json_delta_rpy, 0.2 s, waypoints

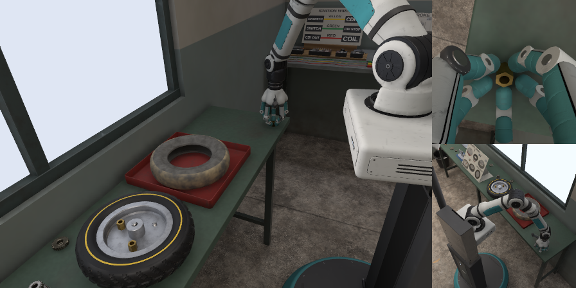R 389 -416 24, 0 1 -100, 68 -73 -1, 25, tips 0 -20 146, 20 -7 146, 12 16 147, -12 17 147, -20 -6 146. Base. Camera 289 758 611, 26 -82 -51, -96 -26 -6

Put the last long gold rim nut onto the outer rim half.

{"arm": {"position": {"x": 0.0, "y": 0.0, "z": 0.1}, "grip": 0.10, "thumb": {"thumb_x": 0.0, "thumb_y": 3.5, "thumb_z": 0.0}, "index": {"index_x": -7.0, "index_y": 2.0, "index_z": 0.0}, "middle": {"middle_x": -2.8, "middle_y": -3.7, "middle_z": 0.0}, "ring": {"ring_x": 2.8, "ring_y": -3.8, "ring_z": -0.1}, "little": {"little_x": 5.0, "little_y": 1.0, "little_z": 0.0}}}
